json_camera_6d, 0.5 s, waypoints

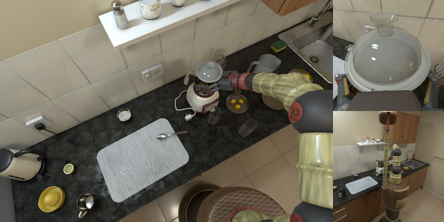R 208 -172 987, -65 -17 74, 57 -76 33, 119. Base. Camera 1062, -5 -42 -90
{"arm": {"position": [0.208, -0.172, 0.987], "rotation": [-0.508, -0.633, -0.584, 0.567, -0.756, 0.327], "gripper": 0.119}, "base": [0.000, 0.000, 0.000]}

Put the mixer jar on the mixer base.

{"arm": {"position": [0.208, -0.170, 0.989], "rotation": [-0.507, -0.634, -0.584, 0.567, -0.756, 0.327], "gripper": 0.109}, "base": [0.000, 0.000, 0.000]}
